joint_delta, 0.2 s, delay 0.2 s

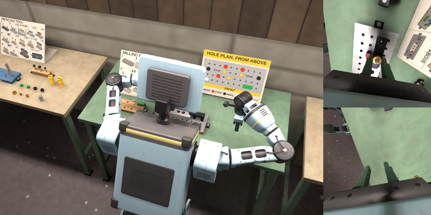R joints 132 74 -76 127 108 -108 -34, 375 -342 167, 0 -1 -100, 100 0 0, 39. L joints 131 29 -91 105 -81 91 -14, 478 95 96, 0 0 -100, 100 0 0, 23. Torso joints 350. Base. Camera -751 -342 1468, 64 25 -73, 33 -94 -4

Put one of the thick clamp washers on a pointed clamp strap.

L494501497503494495501478 B500500500
